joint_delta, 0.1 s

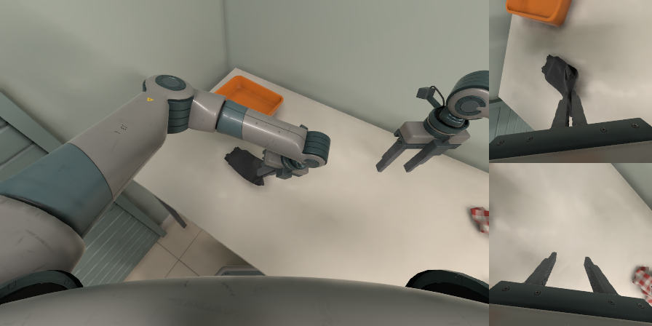R joints 98 77 -114 123 -98 75 -132, 447 -434 982, 0 0 -100, -1 -100 0, 70. L joints 73 -7 -108 93 63 -102 99, 489 -63 873, 26 39 -88, -5 -91 -42, 7. Torso joints 813. Base. Head 0 58. Camera 124 -4 1523, 53 0 -85, 0 -100 0

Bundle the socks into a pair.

L476454472454482487509499 B500500500
